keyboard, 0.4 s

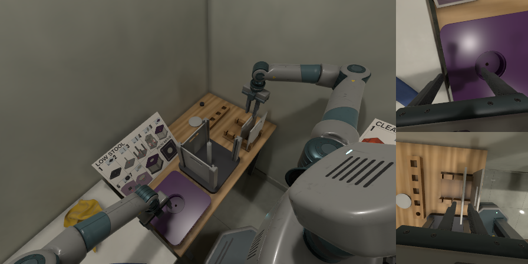R 254 772 733, 0 100 -1, 73 0 -69, 32. L -221 923 232, 0 100 0, 64 0 77, 109. Base. Camera 1018, -4 79 62, 100 5 0

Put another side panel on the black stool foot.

R> d3 f13 w3 q1
